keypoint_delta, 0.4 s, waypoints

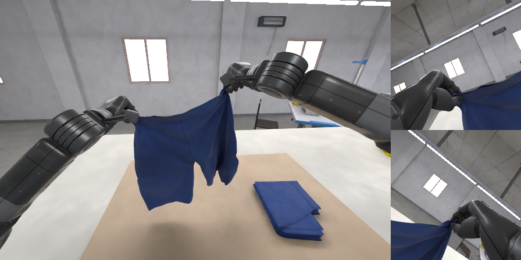R 116 88 517, -14 69 71, -13 -72 68, 0, tips 18 47 123, 23 61 126, 6 43 124, -12 47 122, -28 49 109. L -209 173 474, 15 65 75, 19 72 -67, 0, tips 16 -38 125, 22 -51 126, 3 -47 125, -12 -47 122, -28 -49 109. Base. Head -4 25. Camera 715, 0 43 91, 100 0 0

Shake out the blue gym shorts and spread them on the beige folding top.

R510519498493505493491499499t502527485i497480492m498495497l500501500 L500458512484512491492512493t503466483i496520490m502508495r500500500l500499500 B500500500
